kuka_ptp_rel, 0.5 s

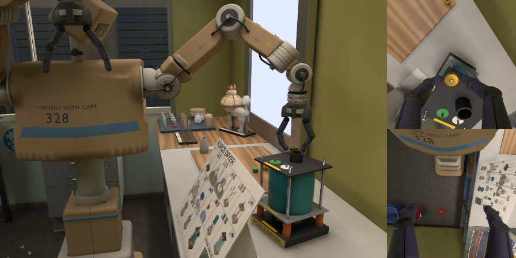R joints 152 -18 -127 47 48 107 -170, 281 46 524, 0 0 -100, 0 100 0, 126, tips 0 -74 146, 0 74 147. L joints -9 137 -50 91 -24 45 -29, 199 675 243, 0 0 -100, 64 76 0, 36, tips 0 26 146, 0 -26 146. Torso joints 531. Base. Camera 1141 190 576, -95 16 -26, 17 99 -2

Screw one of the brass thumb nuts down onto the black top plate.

R: PTP_REL {A1 -0.02, A2 0.00, A3 0.05, A4 -0.07, A5 -0.07, A6 0.08, A7 -0.04}
L: PTP_REL {A1 5.83, A2 -4.97, A3 6.60, A4 -1.64, A5 -16.30, A6 -3.07, A7 50.24}
L: GRIP(25.6)
L: SET_thumb({thumb_x 0.0, thumb_y -6.8, thumb_z 0.0})
L: SET_index({index_x 0.0, index_y 4.1, index_z 0.1})
